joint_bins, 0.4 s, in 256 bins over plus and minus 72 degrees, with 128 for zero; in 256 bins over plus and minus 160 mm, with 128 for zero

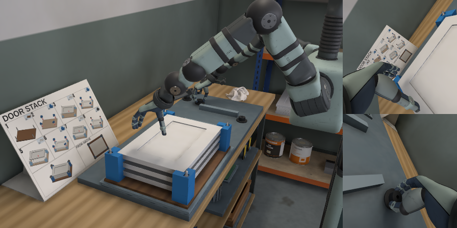R joints 111 33 7 69 -15 -19 -54, 616 -342 48, 1 0 -100, 87 49 1, 25, tips 13 21 104, 20 58 105, 5 58 105, -8 34 52. L joints 154 21 -23 107 -15 -11 -32, 517 373 216, 0 0 -100, -99 12 0, 81, tips 13 10 103, 18 -89 104, 3 -90 105, -11 -90 102. Torso joints 704. Base. Camera 35 1260 716, 38 -83 -41, -90 -43 3

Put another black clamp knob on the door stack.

137 128 125 132 130 125 129 32 128 124 130 128 130 129 128 130 129 128 128 126 128 128 128 128 128 128 128 254 128 128 128 128 128 128 128 128 128 128 128 128 128 128 128 128
